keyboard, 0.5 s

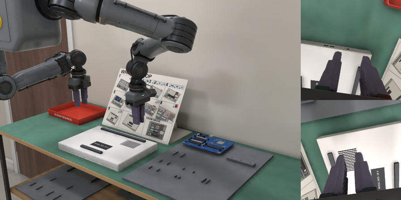R -56 512 1375, 0 100 0, -62 0 -78, 17. L -329 511 1617, 0 100 0, 62 0 78, 33. Base. Camera 671, -1 30 95, 100 2 0

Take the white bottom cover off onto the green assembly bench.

B 20 -103 -0.1
